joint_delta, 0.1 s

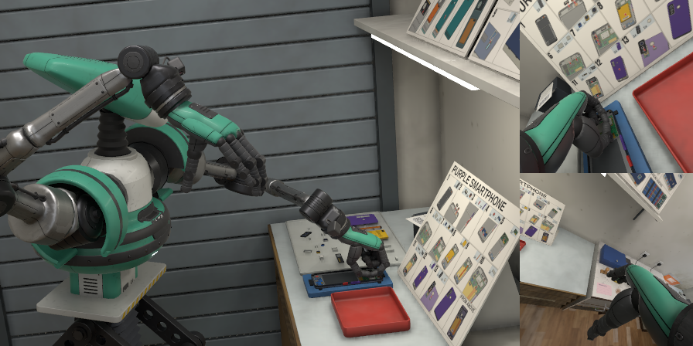R joints 20 118 20 94 -65 83 -167, 415 -413 1301, 0 0 -100, 100 0 0, 96, tips 15 -12 123, 21 106 124, 4 106 125, -13 107 122, -28 104 102. L joints 54 56 -61 112 28 -78 74, 536 241 867, 6 1 -100, -93 -35 -6, 0, tips 17 -39 107, 20 -51 108, 6 -44 71, -10 -40 63, -21 -39 57. Torso joints 256. Base. Camera 797 -1554 1650, -26 93 -27, 96 25 -9

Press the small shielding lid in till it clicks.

R498501501499501499500500 L495498498494494507502500t500498499i500503499m500500498r500499499l500499498
